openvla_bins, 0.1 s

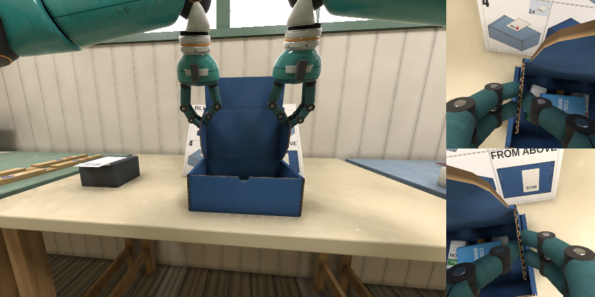R 156 -71 380, 7 81 58, 98 4 -18, 0, tips 0 -7 145, 12 6 146, -12 8 146. L -53 -74 401, 1 81 58, 100 0 -2, 0, tips 0 6 145, 12 -7 146, -12 -8 146. Base. Camera 998, 0 -98 -17

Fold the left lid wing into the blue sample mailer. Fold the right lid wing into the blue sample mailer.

128 132 124 138 129 126 0 128 128 128 128 128 128 128 128 128 128 132 124 139 128 127 0 128 128 128 128 128 128 128 128 128 128 128 128
